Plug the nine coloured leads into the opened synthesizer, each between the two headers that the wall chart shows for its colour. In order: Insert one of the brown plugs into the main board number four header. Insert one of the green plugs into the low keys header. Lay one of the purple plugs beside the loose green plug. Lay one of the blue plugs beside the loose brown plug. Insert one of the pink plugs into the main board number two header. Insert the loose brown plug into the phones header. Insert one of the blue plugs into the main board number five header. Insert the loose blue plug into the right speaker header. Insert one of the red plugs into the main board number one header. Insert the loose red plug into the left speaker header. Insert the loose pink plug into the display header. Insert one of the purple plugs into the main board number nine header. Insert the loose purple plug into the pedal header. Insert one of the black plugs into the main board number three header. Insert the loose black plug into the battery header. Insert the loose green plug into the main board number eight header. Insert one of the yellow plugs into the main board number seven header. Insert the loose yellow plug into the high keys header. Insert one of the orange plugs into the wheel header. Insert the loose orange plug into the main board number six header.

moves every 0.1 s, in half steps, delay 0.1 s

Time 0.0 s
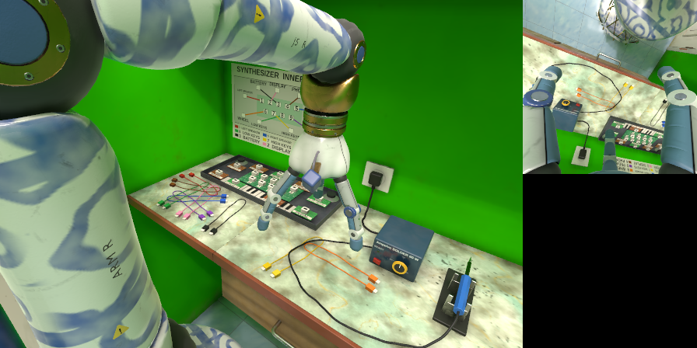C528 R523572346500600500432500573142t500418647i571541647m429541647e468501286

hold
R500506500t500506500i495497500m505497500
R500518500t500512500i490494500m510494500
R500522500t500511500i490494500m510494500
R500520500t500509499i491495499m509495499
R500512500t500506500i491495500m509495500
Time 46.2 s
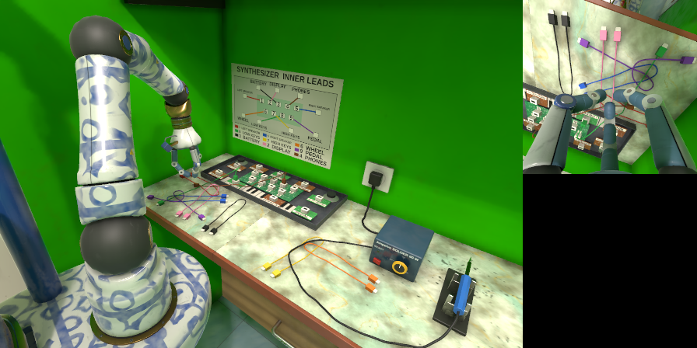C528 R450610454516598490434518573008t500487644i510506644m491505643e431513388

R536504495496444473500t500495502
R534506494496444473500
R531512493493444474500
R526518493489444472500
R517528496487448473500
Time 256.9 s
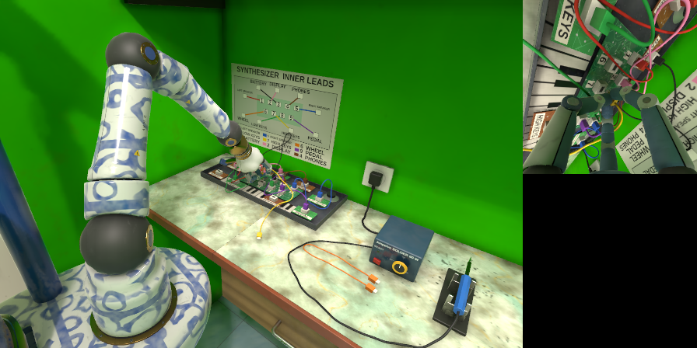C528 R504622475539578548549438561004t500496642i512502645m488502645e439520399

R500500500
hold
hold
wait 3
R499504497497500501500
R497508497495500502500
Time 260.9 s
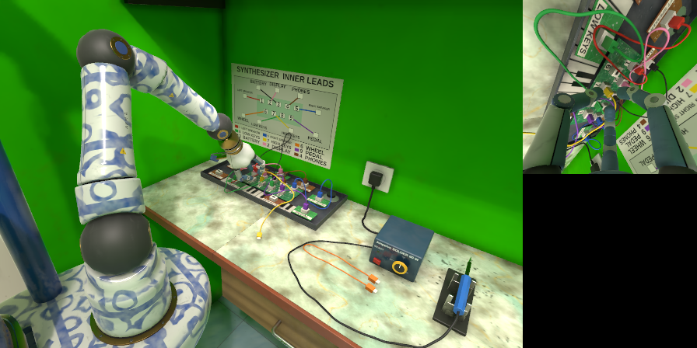C528 R497616472537581545549441565025t500480647i518510647m481511647e428519396

R505422482469490509500e467514507
R511440459461488511500
R516466442456486513500
R517486429456486515500
R517500423457484518500
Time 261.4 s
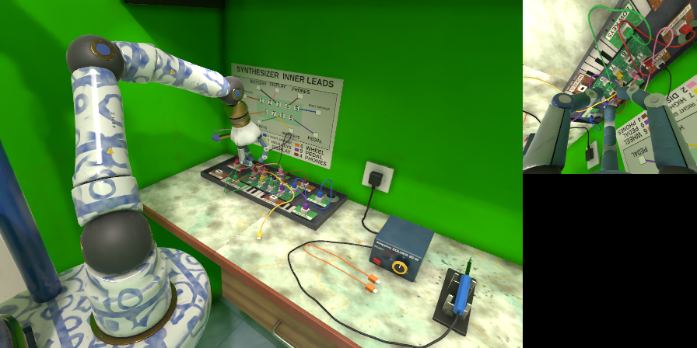C528 R498602461525595520545470584025t500480647i518510647m482510646e422521397

R517510418457484518500
R518516419455484517500t500501500i498499500m502499500
R517520418454484519500t500504498i496498498m504498498e532522534
R517522418456484519500t500501500i498499500m501499500e533528536
R516528420456484519500
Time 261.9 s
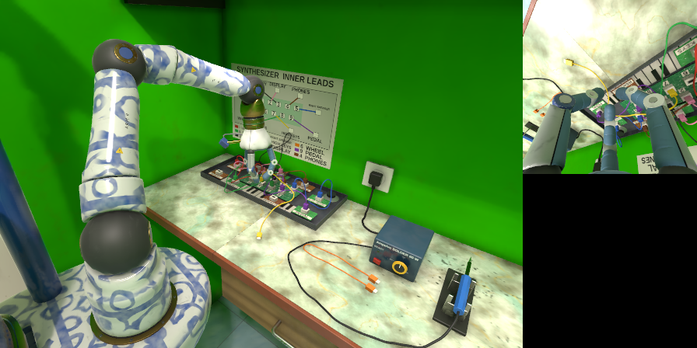C528 R502605438509598484534512593020t500483646i515509646m484509646e431523402

R517530423456484519500m500500501
R515536433458484520500
R512540447460486519500
R507546466468488517500
R504546484475492514500
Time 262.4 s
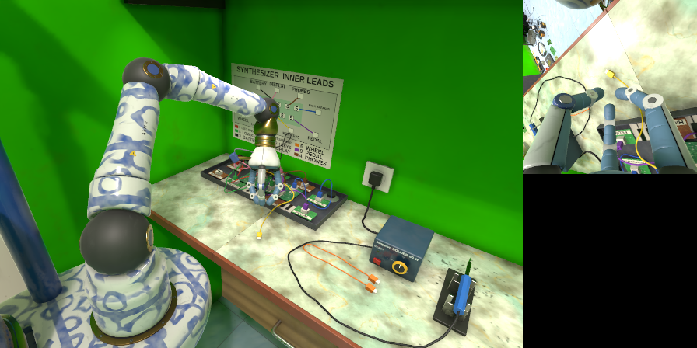C528 R505614420498586450515550585021t500481647i516509647m484509647e439532412

R502536494483494511500
R500524500491496507500e509530521
R500512500
hold
hold
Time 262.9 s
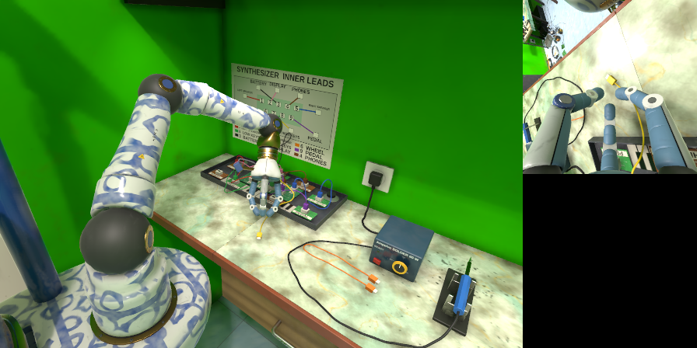C528 R505621419494580440508560580021t500481647i516509647m484509647e443541418

hold
R500500500498500499500
hold
hold
R497506490496502500500
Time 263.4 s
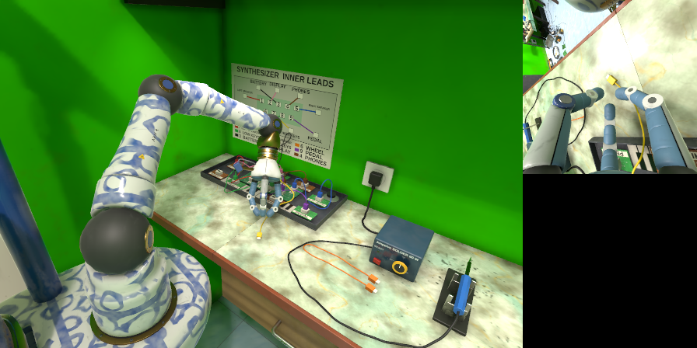C528 R505621419494580440508560579021t500481647i516509647m484509647e443542418

R495514481491502501500
R493522474484500502500
R490526470481500504500
R493528474482502502500
R495526479484502502500
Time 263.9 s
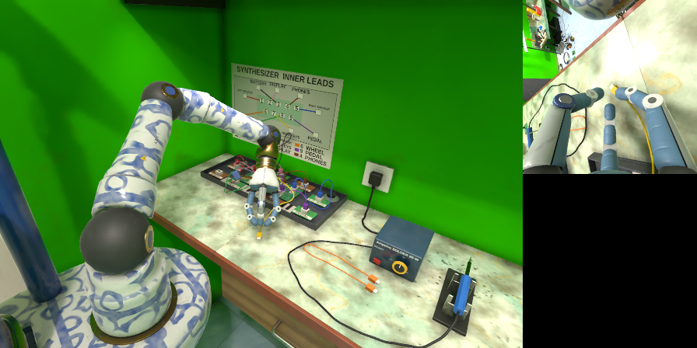C528 R503626413492572431508570571021t500481647i516509647m484509647e443546421

R497520486487502501500
R499516491491500501500
R500512496
R501510498
R500508500
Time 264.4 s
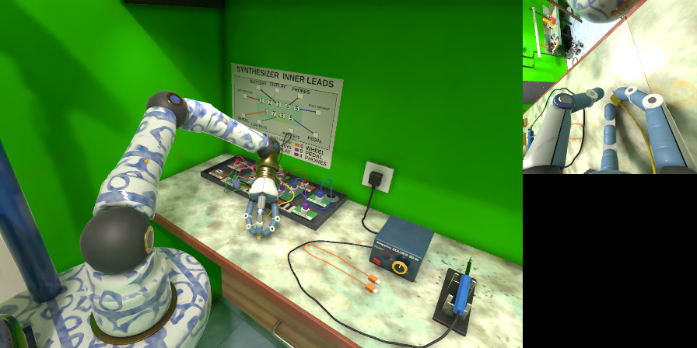C528 R503631410491566425508576565021t500481647i516509647m484509647e444552424

R500506500
R500504500
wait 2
R499502502t500504499i497500500m502500500
R499504504t500506499i495498500m504499500
R499506504
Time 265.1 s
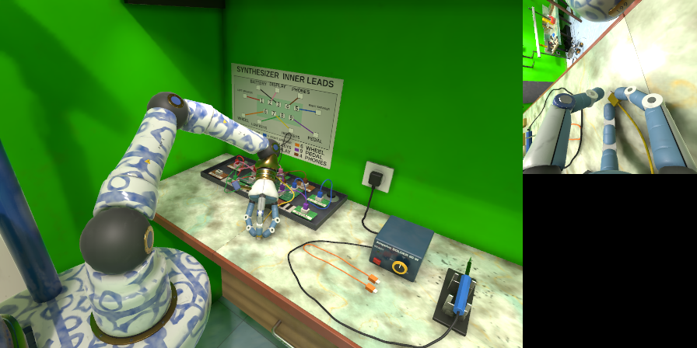C528 R503632410491566425508575565019t500482647i515508646m485508646e444553424

R499506502t500500499i499501500m501501500
Rt500502498i495499497m506500497
Rt500507497i489497494m512497494
Rt500512495i483493490m517494491
Rm516494491
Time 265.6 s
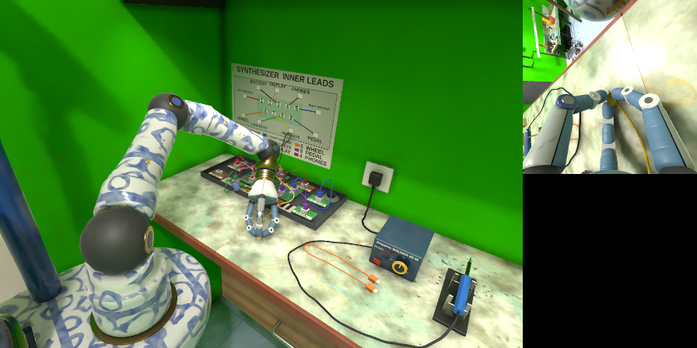C528 R503633411491566425508575565010t500489644i513504645m487504645e444553424

Rt500505497
Rt500503498
R500500500m516496492
Ri483496491
R500498500m517496491
R501486498506500496500i482495490
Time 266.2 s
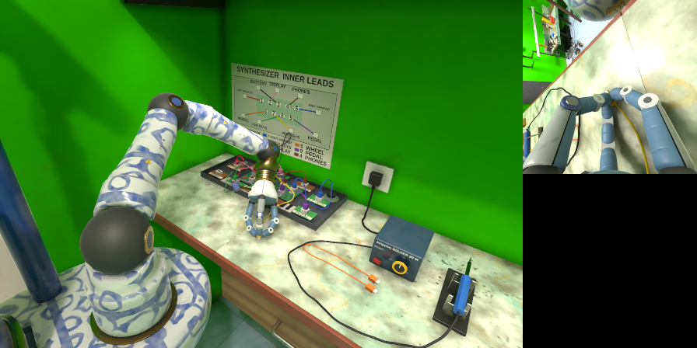C528 R503633411491566425508575565005t500495642i512502645m488503645e444553424

R500472500512502492500e479470488
R499456502520504488500
R502446507525506484500i482496490
R504448519533508481500
R505456532540510479500
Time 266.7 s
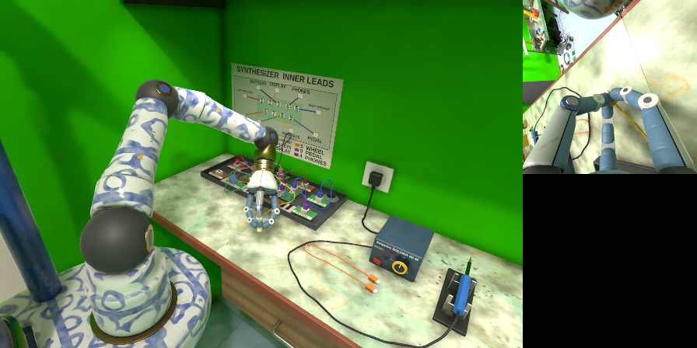C528 R503625411495576435516565575004t500495642i512502645m488503645e440543419

R508466540544512481500m518496490e479444455
R511472543544514481500e480452458
R511478545544514481500e482456459
R509480549544512481500e481456456
R507484548546512481500e481460456
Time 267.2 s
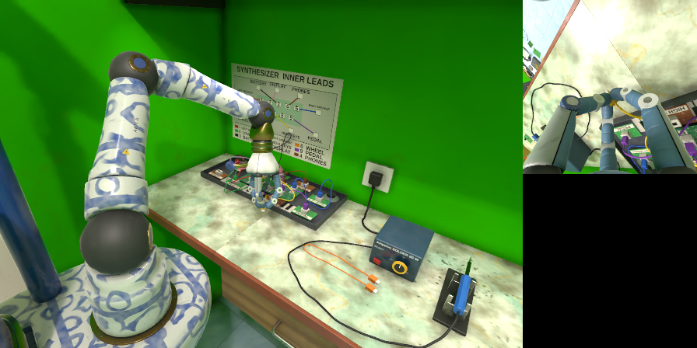C528 R505616423506595470534526590004t500495642i512502645m488503644e434528407

R509486549546512481500e482464457
R510488547546512481500e486468458
R510492547546512481500
R510496547546512481500
R511502545545512483500
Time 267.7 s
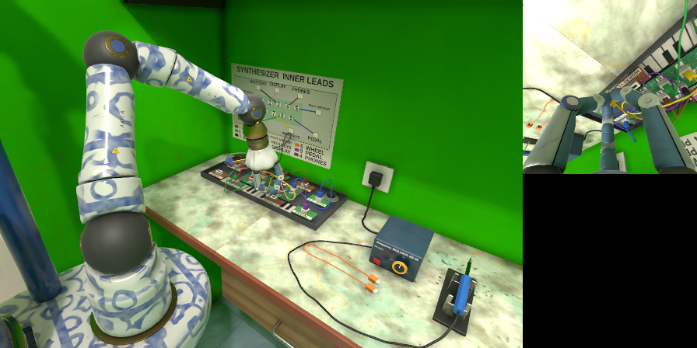C528 R508613437522597510545481587004t500495642i512502645m488503644e430518396

R510512540544510485500i481497490
R510522534542510486500
R508526523532508489500e572474459
R501536503519506496500m518497490e549490485
R498540493510504502500e476528544
